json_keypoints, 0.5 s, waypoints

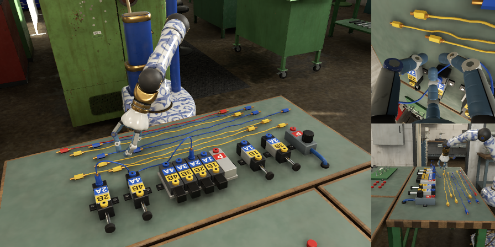R 534 -256 88, 7 -46 -88, 46 80 -38, 22, tips 0 -19 147, 16 10 147, -16 9 146. Base. Camera 1383 -368 701, -79 31 -53, 39 92 -3
{"arm": {"points": [525.2, -200.7, 193.5, 524.1, -273.0, 95.5, 543.4, -239.5, 79.5], "thumb": [0.0, -19.1, 146.6], "index": [16.4, 9.9, 146.8], "middle": [-16.2, 9.1, 146.4]}, "base": [0.0, 0.0, 0.000]}

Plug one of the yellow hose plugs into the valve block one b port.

{"arm": {"points": [524.5, -147.3, 142.4, 524.3, -248.2, 74.0, 524.8, -218.8, 43.7], "thumb": [0.0, -19.9, 146.6], "index": [16.1, 9.9, 146.5], "middle": [-15.7, 8.7, 146.5]}, "base": [0.0, -0.1, 0.000]}
